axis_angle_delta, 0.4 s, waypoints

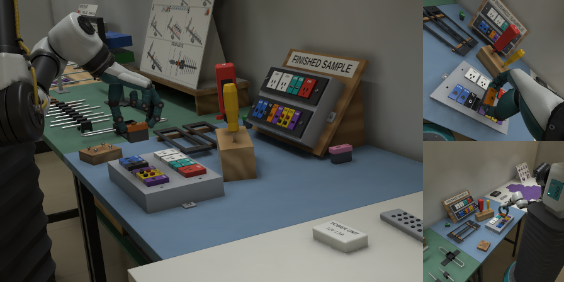R 206 -330 142, -1 0 -100, 50 -86 0, 40, tips 16 20 124, 24 75 125, 6 75 125, -10 42 56, -22 42 51. Base. Camera -1176 -692 455, 96 15 -25, 12 -99 -10

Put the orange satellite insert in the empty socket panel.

position: -0.5 -0.2 0.1; rotation: 0.33 -0.94 0.00 0.4; gripper: 2.5; thumb: 0.1 1.6 -0.4; index: -0.1 -0.8 -0.1; middle: 0.0 -0.8 -0.2; ring: 0.0 0.0 0.0; little: 0.1 0.0 0.0
base: 0.0 0.0 0.0
